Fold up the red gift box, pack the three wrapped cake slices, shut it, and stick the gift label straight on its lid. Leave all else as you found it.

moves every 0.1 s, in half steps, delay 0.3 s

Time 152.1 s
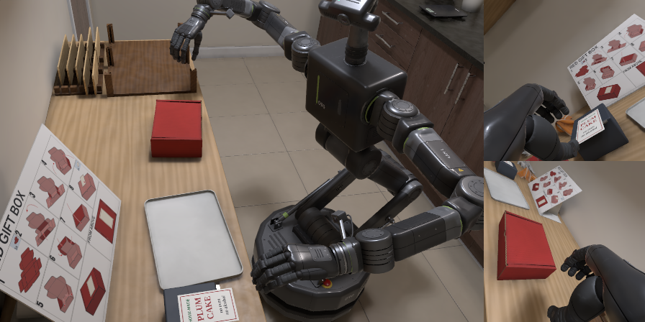C540 R465672589487597478452474416058t515510624i521583625m504583625r487583621l472586609e534659669 L526682372429569484567573516033t515478624i521430625m504430625r487430622l473428609e644666418

L500518497497500511500t500502500i500499500m500501500
L500516497498500513500t501493499i500502500m500502500
L500518500498500513500t500500501i501500500m500501500
L494524500497500514500t500497500i500502500
L487534498494500523500t501491498i500506499m500503499
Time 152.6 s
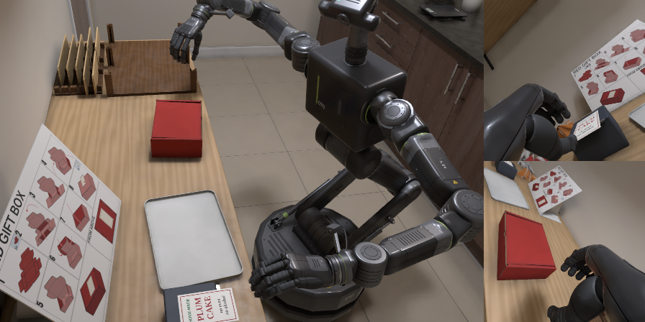C540 R465672589487597478452474416058t515510624i521583625m504583625r487583621l472586609e534659669 L524686372423561482560579513027t515475624i521433625m504433625r487433622l473431609e643675419

L476542492495500527500t499500500i500500501m500499500e444622537
L459542487497500520500t500502500i500499500m500499500e422602534
L445524486498500510500e416562523
L448508492i500499500e429530510
L465500495
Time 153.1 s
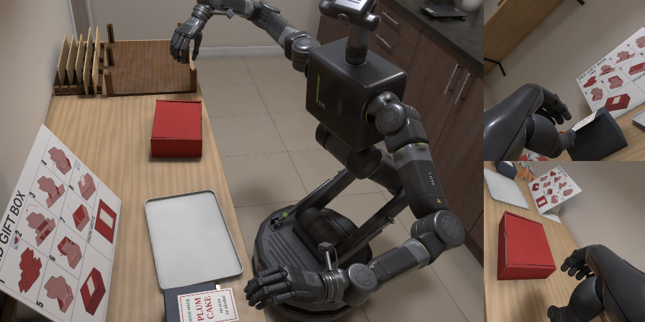C540 R465672589487597478452474416058t515510624i521583625m504583625r487583621l472586609e534659669 L520694371414546480545589511018t515468623i521436625m504435625r487434622l473431609e637697424

hold
L497498500
hold
hold
Lt500499500i500502500m500502500r500503500l500502500
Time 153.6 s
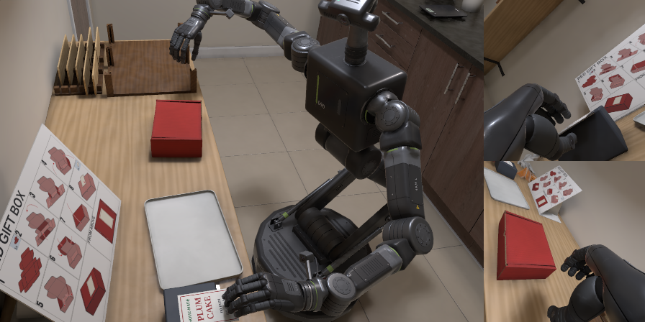C540 R465672589487597478452474416058t515510624i521583625m504583625r487583621l472586609e534659669 L511697369413544480543590510024t515473624i521434625m504434625r487434622l473431609e623706427

Lt500497500i500505500m500504500r500506500l500505500
Li500505500m500505500l500505500
L503498500t500497501i500505500m500505500r500506500l500505500
Lt500497501i500505500m500505500r500506500l500505500
Lt500497500i500505500m500505500r500506500l500505500
Lt500495500i500506500m500505500r500506500l500506500
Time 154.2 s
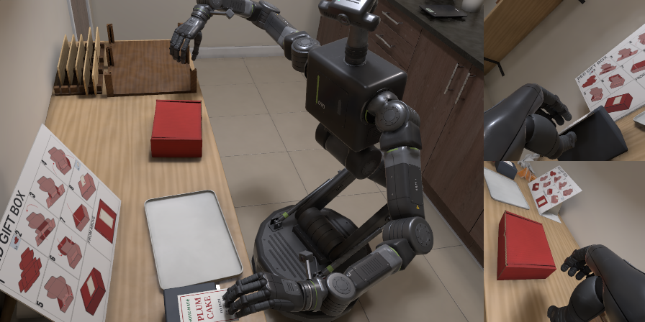C540 R465672589487597478452474416058t515510624i521583625m504583625r487583621l472586609e534659669 L511697369413544480543590510017t515470624i521439626m504438625r487439622l473436609e622706427

Lt500494500i500506500m500505500r500506499l500506500
Li500506500m500505500l500506500
Lt500495500m500505500
Lt500494499i500502499
Li500503499m500501500e493510507
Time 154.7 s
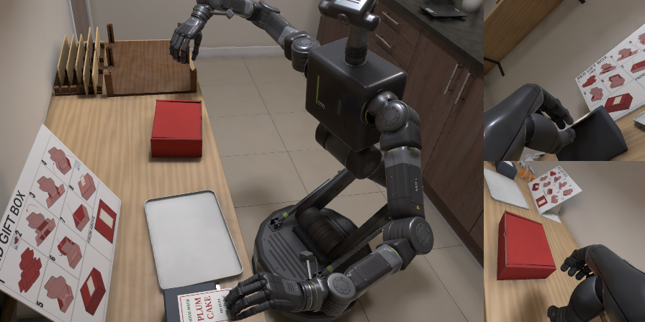C540 R465672589487597478452474416058t515510624i521583625m504583625r487583621l472586609e534659669 L511697369413544480543590510002t515464625i521447626m504446625r487449621l473445610e623706427

Lt500491497i500507498m500502499r500504500l500504500e484520512
Lt501484494i499510496m500504497e478526518
L500500500t502478491i499513495m501506496r501504499e477526519
L500500500500500500500e474526519
Lm501505498r501504498e473524521
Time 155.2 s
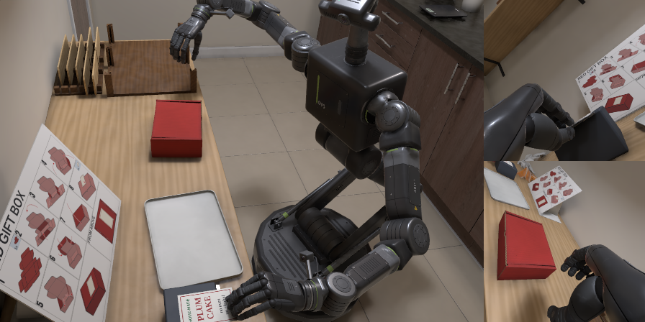C540 R465672589487597478452474416058t515510624i521583625m504583625r487583621l472586609e534659669 L511696369413544480543590510000t515462625i521449626m504448626r487451622l473450610e620709429

Li497513495e474522519
L501496501500500497500
L501488501501500496500e496498499
L500480500503500494500
L500472500501500496500
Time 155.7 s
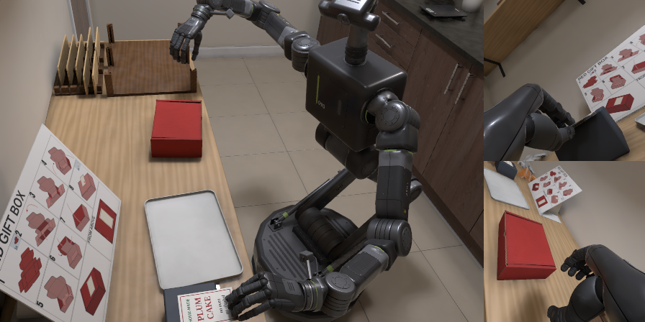C540 R465672589488597478452474416058t515510624i521583625m504583625r487583621l472586609e534659669 L511696369412544480543590510000t516461624i522450626m505449625r487451622l473451609e615714433

L500462500
L503452500
L507442502
L511434503
L510422507500502500500
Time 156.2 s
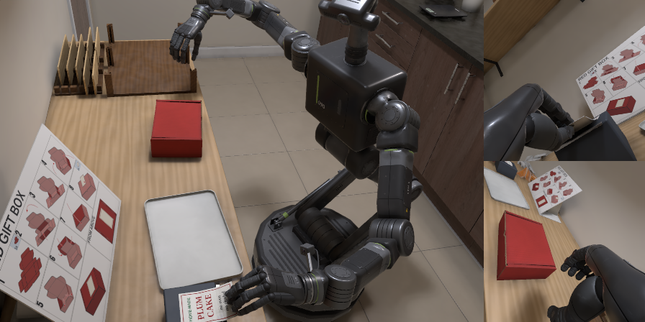C540 R464672589488597478452474416058t515510624i521583625m504583625r487583621l472586609e534659669 L511690369414547480546588511000t515460624i521450625m505449625r488454620l473451609e615711432

L503420517
L485442551500502500500e527466479
L470468584500502500500
L461488604500504500500t503482493
L460494605
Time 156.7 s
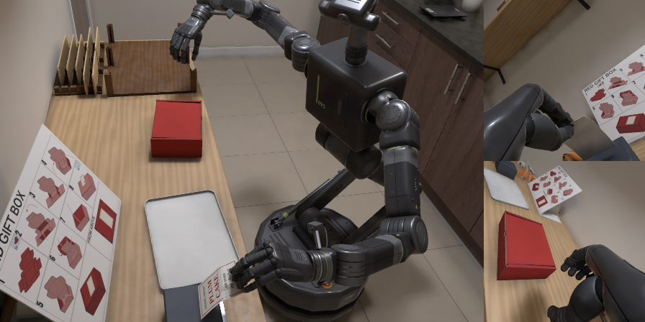C540 R465672589487597478452474416058t515510624i521583625m504583625r487583621l472586609e534659669 L511672373414547481546588510000t515460624i521450625m505449625r488454620l473451609e620701425

L461498601501504501500e491512505
L461496598
L460498600
L460496600500502500500
L461496601
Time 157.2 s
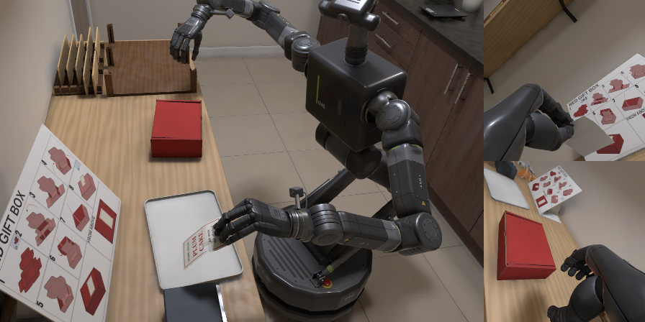C540 R465672589487597478452474416058t515510624i521583625m504583625r487583621l472586609e534659669 L500671399413547483546588509000t515460624i521450625m505449625r488454620l473451609e621703425

L461498601500502500500
L461498604500502500500
L460498603500502500500
L461496604500502500500m500506497
L463498605500502500500
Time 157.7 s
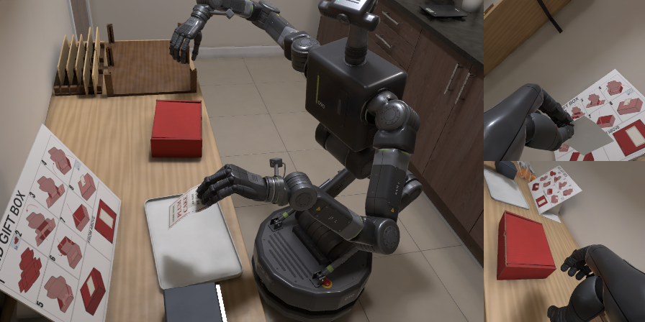C540 R464672589487597478452474416058t515510624i521583625m504583625r487583621l472586609e534659669 L490670423413547484546588509000t515460624i521450625m505449625r488454620l473451609e607715436

L466496605500502500500
L470498604500504500500e449516563
L475496607e462506542
L480498609e470496523
L484498610500502500500e471490514
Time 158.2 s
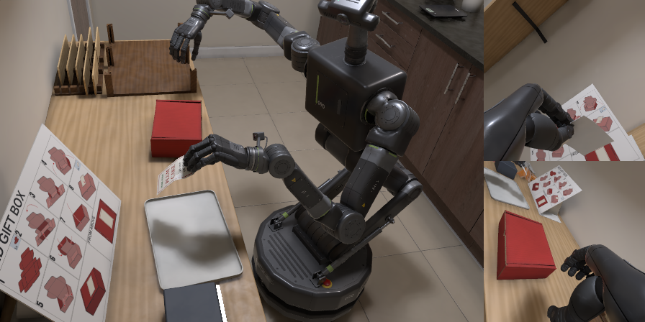C540 R464672589488597478452474416058t515510624i521583625m504583625r487583621l472586609e534659669 L480670450413547486547588508000t515460624i521450625m505449625r488454620l473451609e589724453

L485498609500504500500e470486509
L489498610e466480508
L492496610500504500500e462476506
L494498609e457472511
L492500607t504482493e457482533
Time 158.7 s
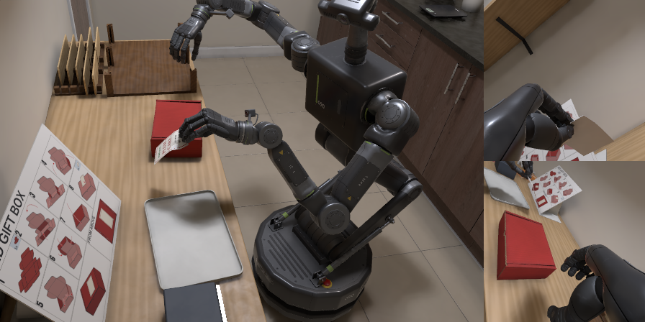C540 R464672589488597478452474416058t515510624i521583625m504583625r487583621l472586609e534659669 L474670481413547488547588507000t515460624i521450625m505449625r488454620l473451609e579722461

L491504609500504500500e459496561
L489504613e458496566
L488508609e455476543
L488508609500502500500e450456526
L488510600e449444519
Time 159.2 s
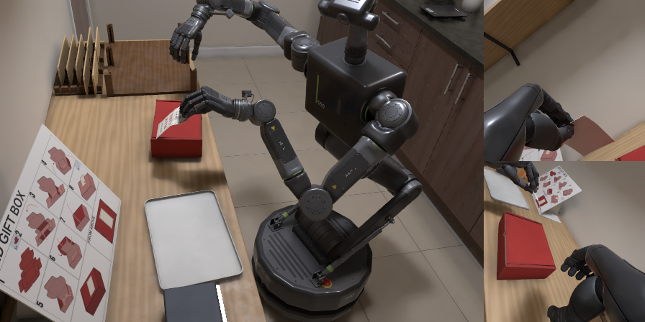C540 R464672589488597478452474416058t515510624i521583625m504583625r487583621l472586609e534659669 L471671507413547490547588506000t516460624i521450626m505449625r488454620l473451609e570719467

L488512595500504500500e447440520
L490508576e456446520
L493506559e467458521
L498502535e480474517
Le491490508
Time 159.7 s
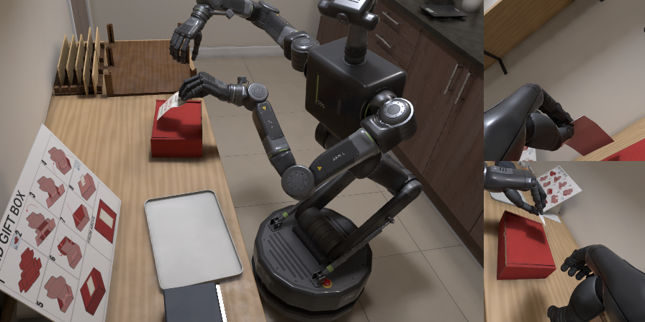C540 R464672589488597478452474416058t515510624i521583625m504583625r487583621l472586609e534659669 L467674533412547491547588505000t516460624i521450626m505449625r488454620l473451609e558708475

hold
hold
hold
hold
L503498497
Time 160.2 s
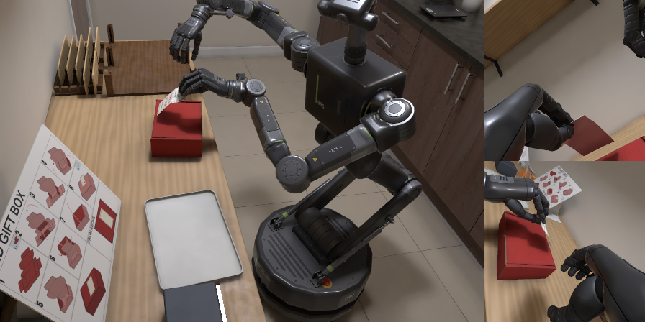C540 R464672589488597478452474416058t515510624i521583625m504583625r487583621l472586609e534659669 L466674540412547492547588505000t516460624i521450626m505449625r488454620l473451609e553703478

hold
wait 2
R497500483504496499500t500505500i500495500m500495500r500495500l500495500 L506516497e502496490
R491504464509492495500t500511500i500489500m500490500r500489500l500490500 L509534497e502492482
R484510443513486493500t500512500i500488500m500488500r500488500l500489500 L506538497500502503500e502492482
R479512432516482490500t500511500i500488500m500488500r500488500l500489500 L501532499e500494489
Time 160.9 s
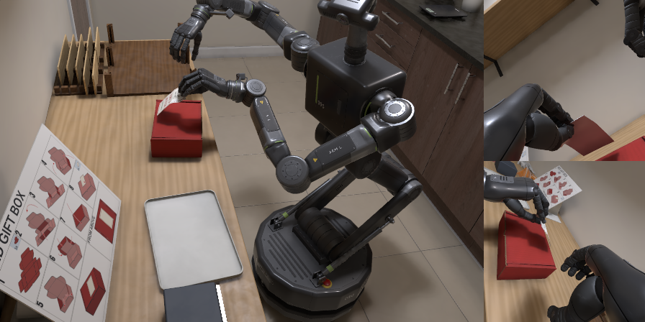C540 R464672589488597478452474416058t515510624i521583625m504583625r487583621l472586609e534659669 L466675539412547492547588504000t516460624i521450626m505449625r488454620l473451609e553703478

R477512425519480490500t500510500i500488500m500488500r500488500l500489500 L504524499500500497500t505483494m500507496e499492493
R477512425520482489500t500510500i500488500m500488500r500488500l500488500 L513520499500500494500e496490493
R480514422520480489500t500510500i500490500m500489500r500493500l500489500 L520520500502500493500e496486490
R479514420520480489500t500509500m500495500r500495500l500494500 L523522500500500492500e495480489
R479514420519480490500t500504500m500497500r500497500l500496500 L521522502500500492500e493480490
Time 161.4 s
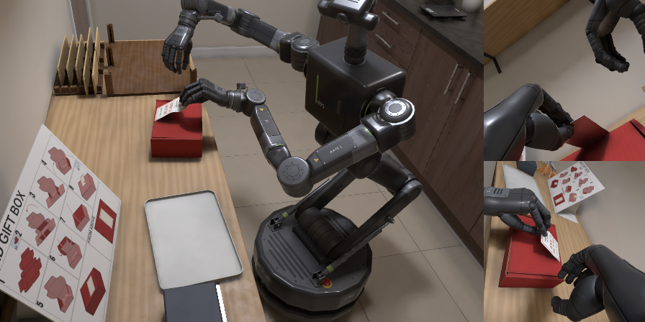C540 R460675574498599490463489408025t515526625i521565626m504566625r487566622l472569609e514663657 L467683539412548492548588504000t516460624i521450626m504449625r488454620l473451609e554701473

R479516423519480490500t500501500l500499500 L517522500502500490500e494486494
R483522425520480489500t501504498i499497499m500497499 L514522500500500492500e496490496
R490526429519480490500t500502500i500499500m500499500 L511518500500500494500e497490497
R501534438516482490500 Le497494500
R509538449516484490500
